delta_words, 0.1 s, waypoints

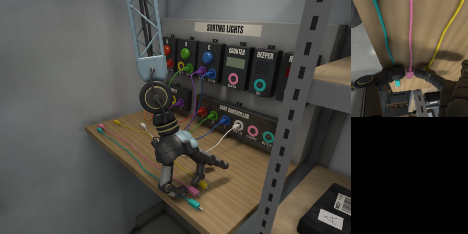R 53 440 504, 35 92 -18, 74 -15 66, 20, tips 0 -22 156, 30 125 157, 0 21 160, -30 123 158. Camera 447, 1 40 92, 100 -3 0

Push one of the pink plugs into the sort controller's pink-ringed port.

R right 1 down 3 away 1 tipaway 0 open 1t500498503i500500500m500499500r500501500
